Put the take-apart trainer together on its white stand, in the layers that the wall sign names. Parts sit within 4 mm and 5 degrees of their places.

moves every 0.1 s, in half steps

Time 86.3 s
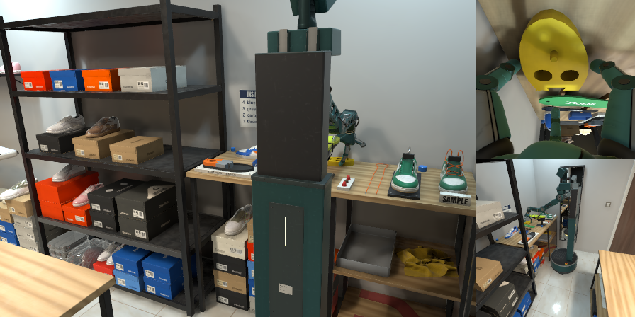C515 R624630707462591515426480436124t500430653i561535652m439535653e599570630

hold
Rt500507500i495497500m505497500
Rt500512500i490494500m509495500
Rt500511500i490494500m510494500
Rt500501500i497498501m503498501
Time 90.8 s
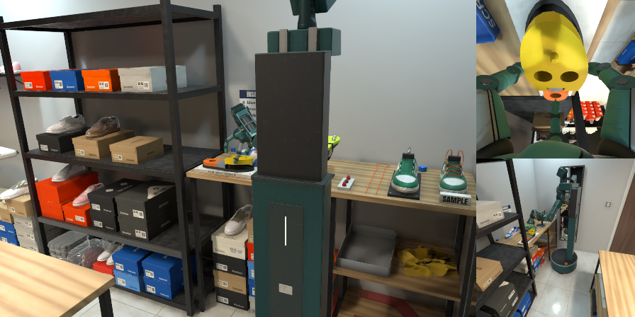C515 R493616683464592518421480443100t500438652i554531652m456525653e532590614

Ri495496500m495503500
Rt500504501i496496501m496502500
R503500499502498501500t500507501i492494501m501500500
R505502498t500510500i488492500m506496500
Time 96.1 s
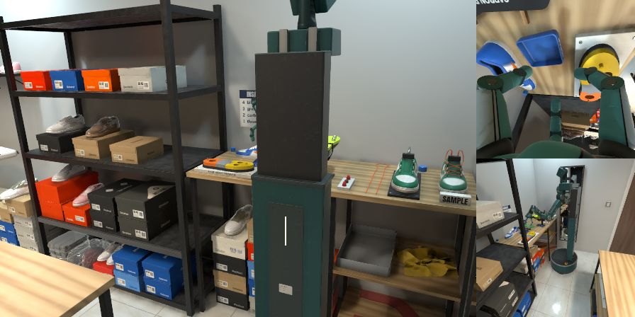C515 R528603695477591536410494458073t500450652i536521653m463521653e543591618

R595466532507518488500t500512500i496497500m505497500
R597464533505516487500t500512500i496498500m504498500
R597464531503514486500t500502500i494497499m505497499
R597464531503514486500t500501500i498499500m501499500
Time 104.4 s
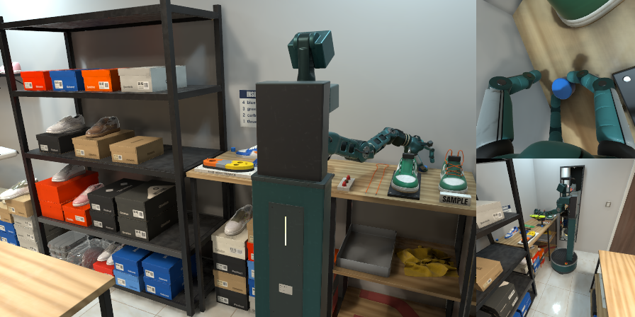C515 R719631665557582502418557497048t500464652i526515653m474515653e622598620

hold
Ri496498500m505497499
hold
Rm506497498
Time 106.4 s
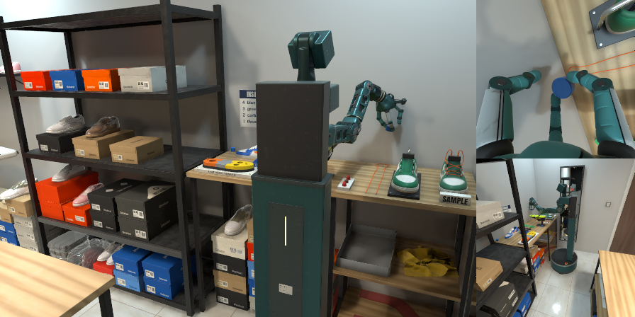C515 R682584685538592512410540484046t500464652i526515654m476514653e613580635

R404458534503492514500
R402462531504492512500
R401464529504492512500
R399468528504492512500
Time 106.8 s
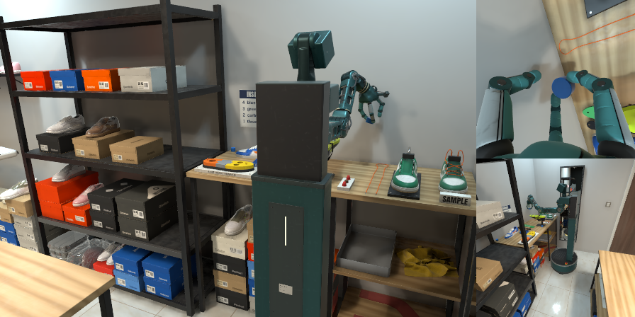C515 R660575692529594517407532480046t500464652i526515654m476514653e605576641

R398472527503490510500
R396476525503490508500
R395480524505490508500
R395484524506488507500
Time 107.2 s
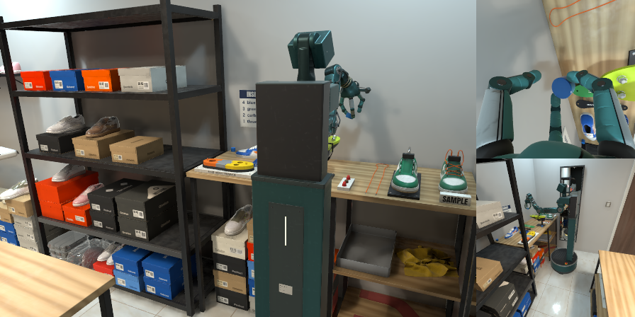C515 R637570698521595522407527474046t500464652i526515654m476514653e594574647

R393486521507488505500
R392490519507486505500
R392494519506484502500
R391500516506482500500
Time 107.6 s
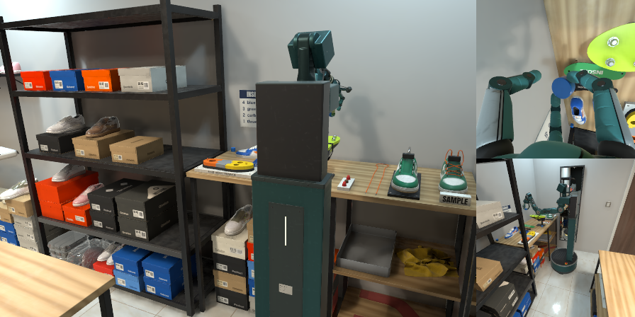C515 R613568703517594529410527465046t500464652i526515654m476514653e581576651

R392504514508480501500
R391506512509480499500
R391508510507480498500
R391512505508478497500
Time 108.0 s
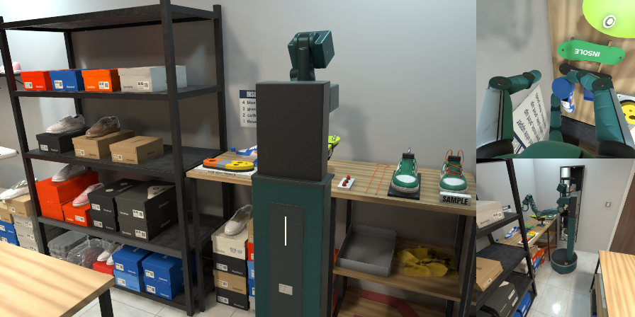C515 R589569706513592537416530454046t500464652i526515654m476514653e566582652

R392516504508478497500
R392518502508478497500
R393522500508476497500
R394526498508476497500
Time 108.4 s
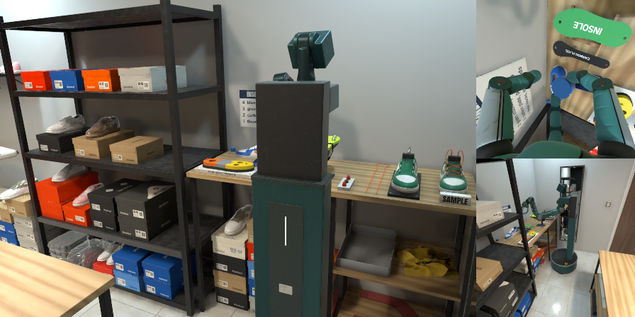C515 R565573707508589545426536442046t500464652i526515654m476514653e550590649

R394528498506476496500
R394530496503476497500
R397532495504476495500
R396536492504476495500
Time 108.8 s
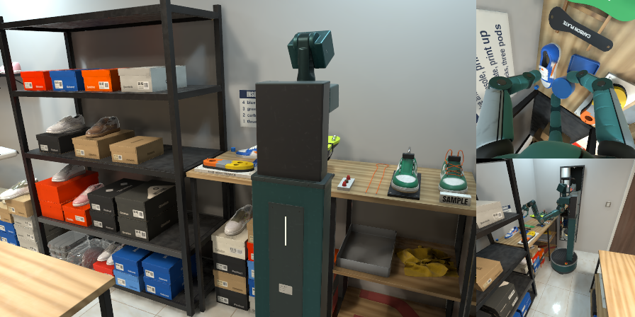C515 R542579706503587549439541432046t500464652i526515654m476514653e537598643

R396536492504476495500
R396536492503476493500
R396538492503476493500
R398540493503476493500
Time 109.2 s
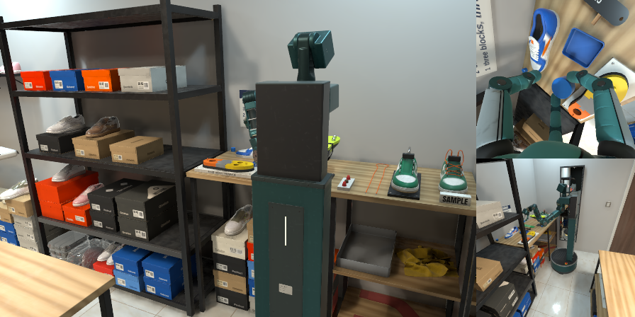C515 R521586705500586551453545424046t500464652i526515654m476514653e526604635

R398540491504476491500
R398540491504476489500
R398540491504476489500
R398542491504476489500
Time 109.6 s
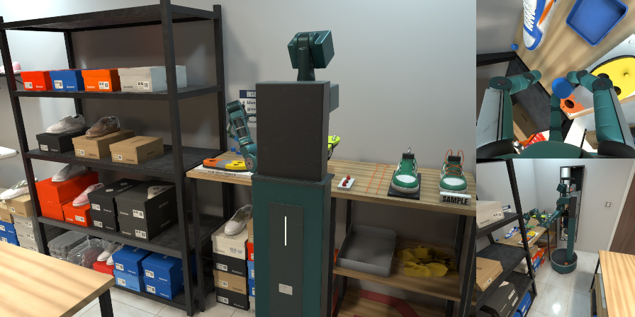C515 R496596703497585553473550418046t500464652i526515654m476514653e517609627

R398542491505476487500
R401546490504476484500
R404550489506476485500
R414554489505480487500
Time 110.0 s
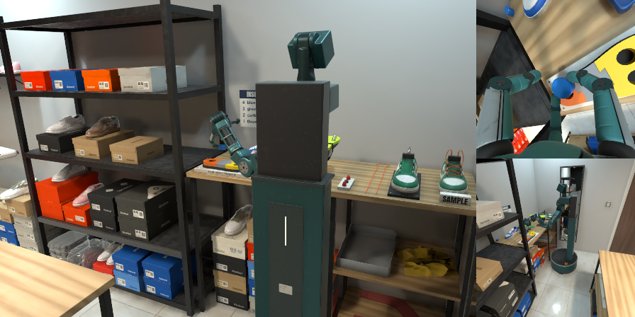C515 R474607701497583555494555417046t500464652i526515654m476514653e510611619

R430554488504482489500
R456544492504488495500
R481532495503494499500
R494518498
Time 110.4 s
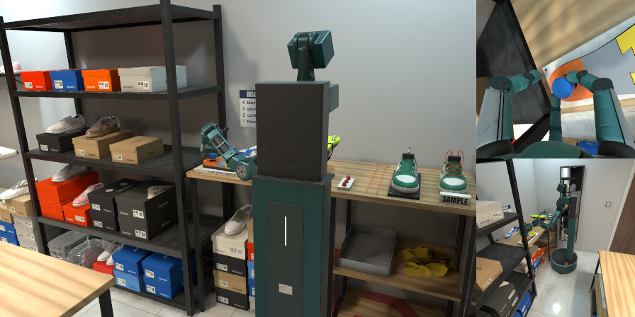C515 R463616700496582557505557418046t500464652i526515654m476514653e508613615

hold
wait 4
R502498501
hold
hold
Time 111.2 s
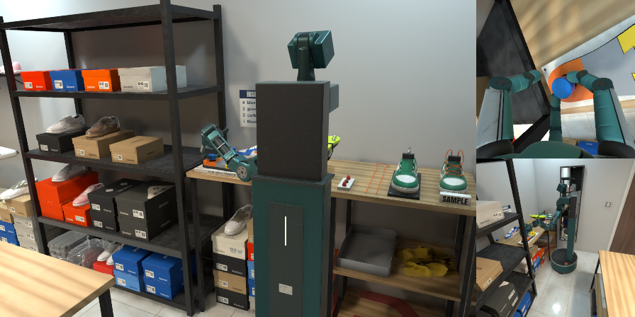C515 R463617700496582557505557418046t500464652i526515654m476514653e509614615

hold
R502502501500500496500
R501506503
R499506502501500496500
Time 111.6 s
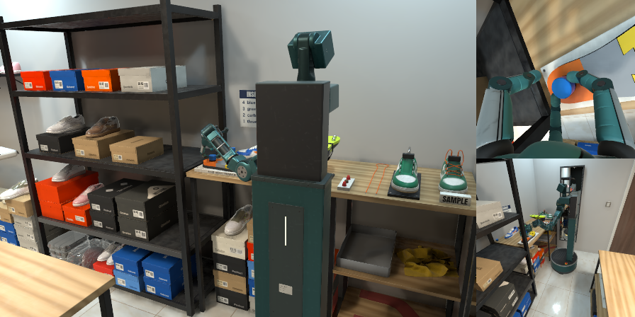C515 R463618700498582557506557418046t500464652i526515654m476514653e509613615

R499504502
R500504500
R500506500
R500508500
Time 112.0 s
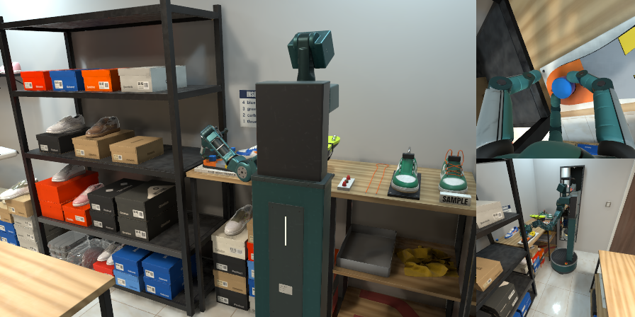C515 R463619700499582557507557418046t500464652i526515654m476514653e509614615

R500508500
R500508500
R500508500
hold
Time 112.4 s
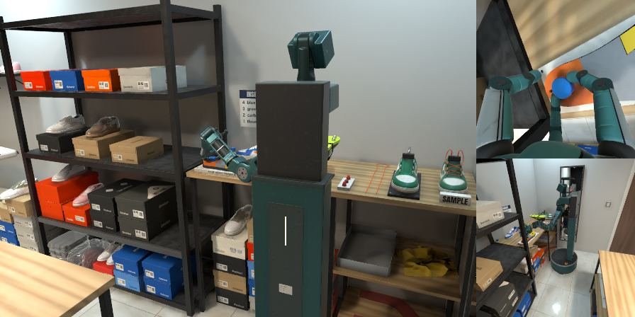C515 R463621700499582557507557418046t500464652i526515654m476514653e509615614

hold
Ri496497499m504498499
hold
Ri498499499m502499499
Ri499500500m501500500
Rt500499500i501500500m499500500
Rt500498500i501501500m498501500
Ri502501500
Rt500501500
R500496500t500502500
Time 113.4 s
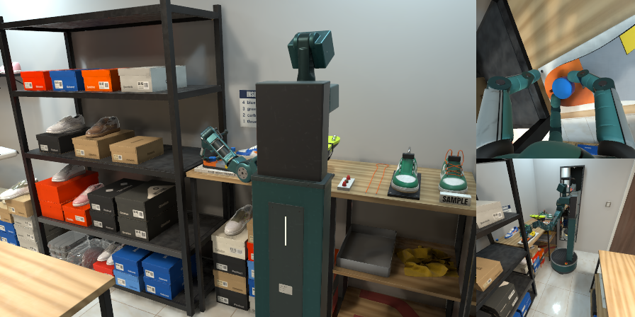C515 R463621700499582557507557418049t500463652i528516653m474515653e509615614

R500484500t500504500
R500480500
Rt500501500i503502499m495503500
Ri502501499m496502500
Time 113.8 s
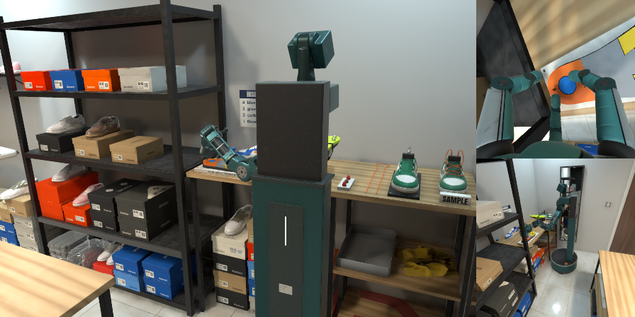C515 R463618700498582557507557418051t500466652i530517653m472516653e508613615

R502498501
hold
R498492499497502501500i499499499m502499499
R493482495496504505500t500504499i494497498m507496498
